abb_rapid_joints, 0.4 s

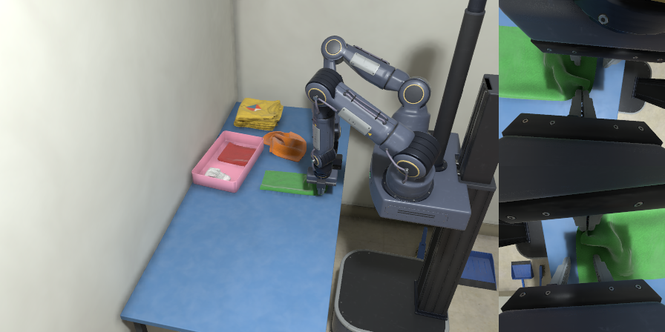R joints 8 69 19 118 -97 30 5, 340 -66 15, -3 13 -99, 100 5 -2, 43. L joints -21 68 -6 115 -25 -3 -44, 350 4 22, 1 -27 -96, -100 -5 0, 2. Torso joints 591. Base. Camera 223 1352 1159, 24 -76 -60, -96 -27 -3
T_ROB_R: MoveAbsJ [7.9,68.5,18.7,118.0,-96.9,30.1,5.2], vmax, fine, tool0;
T_ROB_R: g_MoveTo 43.1;
T_ROB_L: MoveAbsJ [-21.3,68.0,-6.1,115.3,-24.7,-2.8,-43.6], vmax, fine, tool0;
T_ROB_L: g_MoveTo 1.6;
Set_torso [591.4];
Set_base [0.0,0.0,0.0];

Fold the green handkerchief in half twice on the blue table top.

T_ROB_R: MoveAbsJ [9.0,67.9,17.9,118.2,-96.2,29.5,3.3], vmax, fine, tool0;
T_ROB_L: g_MoveTo 0.0;
